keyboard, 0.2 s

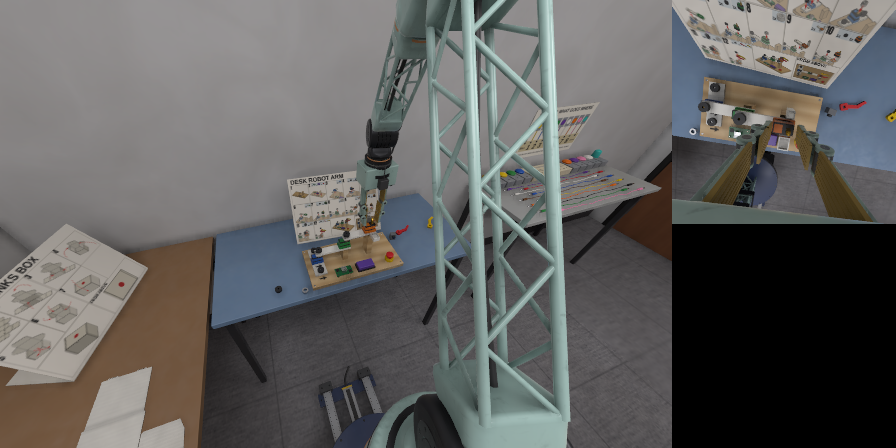R 139 618 740, 0 100 1, 94 0 35, 49. Base. Camera 826, 0 66 75, 100 0 0

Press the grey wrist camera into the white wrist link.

> d18 r28 w12 q7
